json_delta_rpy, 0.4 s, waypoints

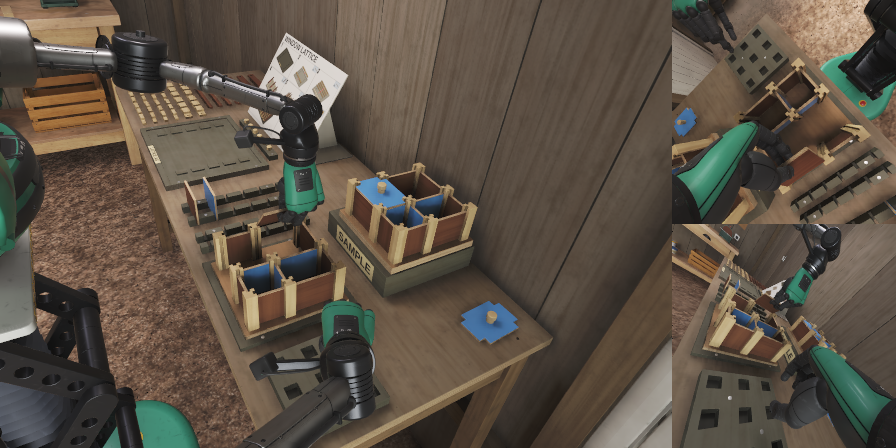R 442 -254 112, 18 30 -94, 46 82 35, 19, tips 15 23 125, 15 71 125, 6 43 74, -10 41 66, -21 39 59. L 490 46 158, 1 60 -80, 5 80 60, 1, tips 15 -39 125, 24 -56 125, 6 -55 126, -10 -43 56, -22 -42 51. Base. Camera 190 -638 703, 42 67 -61, 87 -48 6

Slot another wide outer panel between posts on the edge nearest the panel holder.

{"right": {"position": {"x": -0.2, "y": 0.1, "z": 0.1}, "thumb": {"thumb_x": 0.1, "thumb_y": 0.1, "thumb_z": 0.0}, "index": {"index_x": -0.1, "index_y": 0.1, "index_z": 0.3}, "middle": {"middle_x": -0.2, "middle_y": 0.1, "middle_z": 0.3}, "little": {"little_x": -0.4, "little_y": 0.0, "little_z": -0.5}}, "left": {"position": {"x": 1.1, "y": 27.4, "z": 10.6}, "rotation": {"roll": -24.6, "pitch": 0.0, "yaw": 0.0}, "grip": 0.00, "thumb": {"thumb_x": 1.3, "thumb_y": -15.2, "thumb_z": -5.2}, "index": {"index_x": -1.7, "index_y": 7.9, "index_z": -3.0}, "middle": {"middle_x": 0.1, "middle_y": 7.8, "middle_z": -4.1}, "ring": {"ring_x": -0.2, "ring_y": -0.3, "ring_z": -0.2}, "little": {"little_x": 0.4, "little_y": 0.1, "little_z": 0.0}}}
